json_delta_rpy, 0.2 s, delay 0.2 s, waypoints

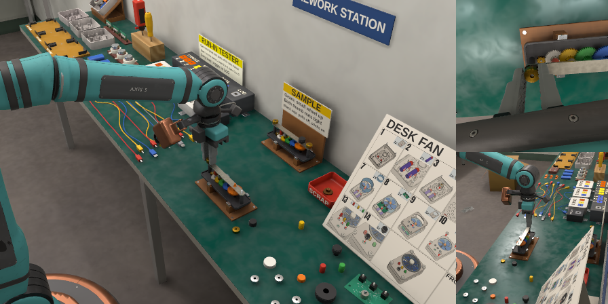R 594 -193 884, 0 0 -100, -13 -99 0, 17. Camera -124 -869 1639, 61 52 -60, 64 -76 0

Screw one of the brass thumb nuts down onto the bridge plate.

{"arm": {"position": {"x": 0.1, "y": 0.3, "z": -0.1}, "rotation": {"roll": 0.0, "pitch": 0.1, "yaw": 0.1}, "grip": 0.25}}
